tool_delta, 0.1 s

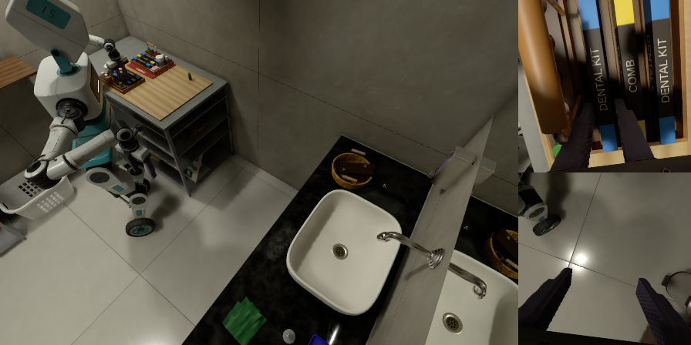R -503 974 723, 0 100 0, 92 0 -39, 87. L -918 1138 1636, 1 100 1, 59 -1 81, 28. Base. Camera 2007, 1 80 60, 100 -1 0

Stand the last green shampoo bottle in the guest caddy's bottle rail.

L500500496500500500505 B500500500
